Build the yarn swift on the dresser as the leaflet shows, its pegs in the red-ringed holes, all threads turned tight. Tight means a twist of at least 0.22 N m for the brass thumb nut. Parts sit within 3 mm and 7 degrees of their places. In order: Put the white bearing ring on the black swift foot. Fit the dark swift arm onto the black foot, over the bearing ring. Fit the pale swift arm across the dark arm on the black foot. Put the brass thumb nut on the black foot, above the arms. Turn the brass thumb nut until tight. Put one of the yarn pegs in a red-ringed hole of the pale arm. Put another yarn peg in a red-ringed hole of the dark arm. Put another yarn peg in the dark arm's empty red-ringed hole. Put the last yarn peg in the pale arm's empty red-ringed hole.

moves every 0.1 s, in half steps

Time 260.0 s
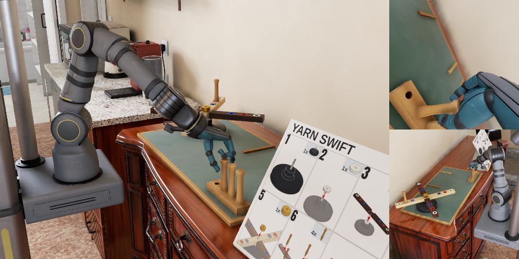C519 R517617507523594475589490545016t512520605i513560605m505537562e430541550

Rt500505500i500495500
Rt500505500i500495500
Rt500505500i500495500
Rt500506500i500495500
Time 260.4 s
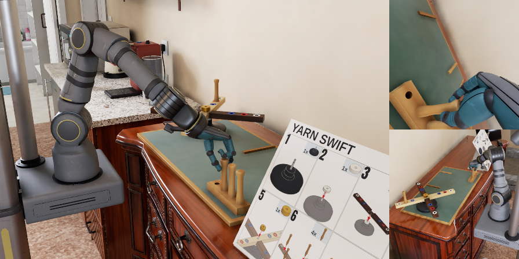C519 R517617507523594475589490545008t512525605i513554606m505537562e430541550

Rt500506500i500494500
Rt500506500i500494500
Rt500503499i500496499
Rt501507497i501493497m500500498
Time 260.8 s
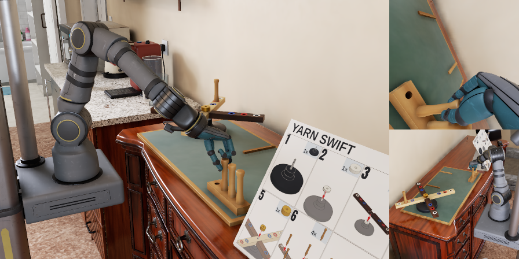C519 R517617507523594475589490545004t512527605i513552606m505537562e430541550

Rt501509496i501491496m500500497
Rt501511497i501490497
R500490500m500500497
R500472500m500500497
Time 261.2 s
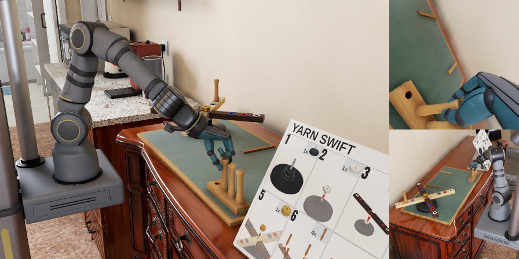C519 R517616507523594476589490545003t513528605i513551606m505537559e430541550

R502448504499498502500i502490497
R504428511499492502500
R508426536500486500500m500500497
R515440573500482500500
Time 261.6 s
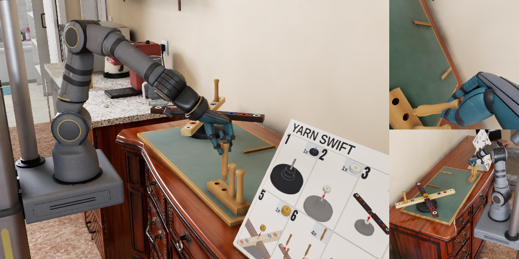C519 R517605510524594476587490549003t513528605i514551606m505537556e426540550

R524460609500482500500
R529474629500482500500m500500498
R530482634500484500500
R530484634500484500500
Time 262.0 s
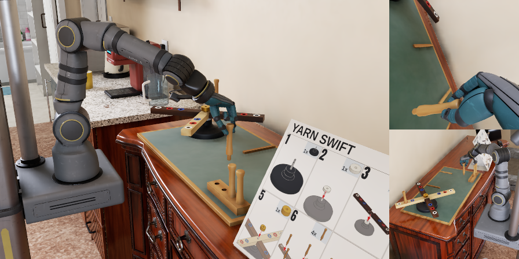C519 R522600531526594479581491558003t513528605i514551606m506537554e420539552

R529486636500484500500
R529484636500484500500
R530484634500484500500
R529484633500484500500
